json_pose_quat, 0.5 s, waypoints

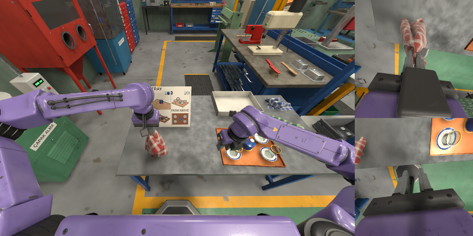R 369 -204 1053, 8 6 -99, 9 -99 -6, 27. L 418 119 1095, 0 0 -100, 0 -100 0, 10. Base. Head 0 50. Camera 127 0 1542, 64 0 -77, 0 -100 0
{"right": {"position": [0.369, -0.204, 1.053], "rotation": [0.030, -0.998, -0.046, -0.042], "gripper": 0.027}, "left": {"position": [0.418, 0.119, 1.095], "rotation": [0.001, 1.000, 0.000, 0.002], "gripper": 0.010}, "base": [0.000, 0.000, 0.000], "head": [0.002, 0.872]}

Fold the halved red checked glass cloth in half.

{"right": {"position": [0.414, -0.115, 0.974], "rotation": [0.127, -0.965, -0.143, -0.178]}, "left": {"position": [0.450, 0.109, 1.095], "rotation": [0.001, 1.000, 0.000, 0.003], "gripper": 0.005}}
